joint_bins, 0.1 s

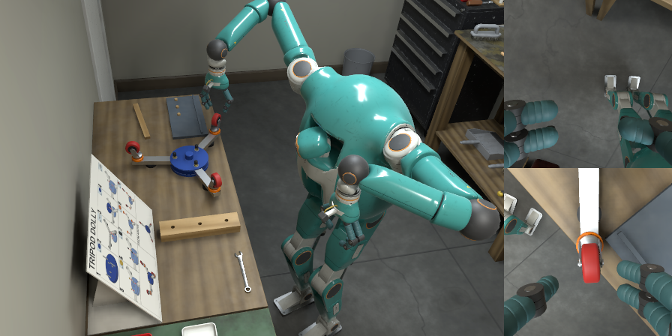R joints 68 127 -71 131 -72 71 -103, 245 -457 143, 0 0 -100, 54 -84 0, 51, tips 0 -35 145, 12 33 147, -12 33 147. L joints 68 94 -38 130 -70 98 -33, 310 306 209, -1 0 -100, 0 -100 0, 46, tips 0 32 129, 12 -31 130, -12 -31 130. Torso joints 483. Base. Camera 1003 880 1187, -43 -62 -66, -84 54 5

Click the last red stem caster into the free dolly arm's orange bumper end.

131 120 139 130 131 138 141 120 128 128 128 128 128 128 128 128 128 128 128 128 128 128 128 128 93 128 128 128 128 128 128 128 128 128 128 128 128 128
